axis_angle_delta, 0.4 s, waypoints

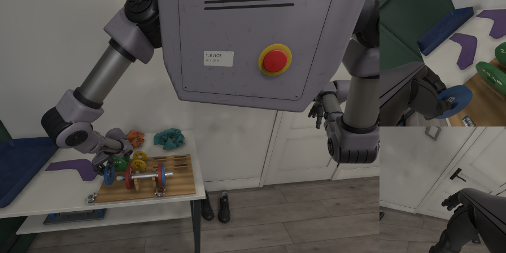R 531 -363 1147, 0 0 -100, 100 0 0, 96, tips 15 -12 123, 26 105 124, 5 106 125, -16 106 122, -40 102 103. L 95 595 957, 1 -3 -100, 30 -95 3, 9, tips 15 -34 124, 21 -58 126, 5 -58 126, -12 -57 121, -29 -53 110. Base. Camera -405 -18 1590, 82 28 -51, 31 -95 -2

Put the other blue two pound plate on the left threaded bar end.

right position: 0.0 0.1 0.0; rotation: 0.93 0.33 0.19 0.2
left position: 0.5 -0.9 -2.8; rotation: 0.18 0.17 0.97 2.5; gripper: 0.0; thumb: 0.4 -3.4 -1.7; index: -0.2 2.1 -0.9; middle: 0.0 1.2 -0.6; ring: 0.0 0.4 -0.2; little: 0.0 0.0 0.0
base: 0.0 0.0 0.0
